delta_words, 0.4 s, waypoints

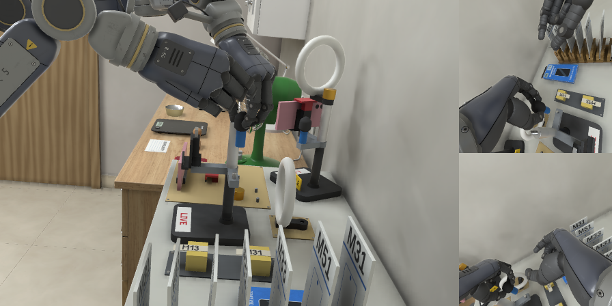R 17 127 595, 51 50 70, 81 0 -59, 23, tips 15 20 125, 15 73 126, 7 44 74, -10 40 66, -21 39 59. L 41 203 717, 1 100 0, -74 1 67, 19, tips 15 -29 124, 24 -62 125, 6 -63 124, -10 -43 56, -22 -42 51. Camera 453, 3 35 94, 100 -9 0

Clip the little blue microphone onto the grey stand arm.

R right 1 away 1 tipaway 0t500500500i500500500m500500500r500500500l500500501 L left 6 down 39 near 8 cw 3 close 15t503478493i498512496m499510496r499501500l501501501
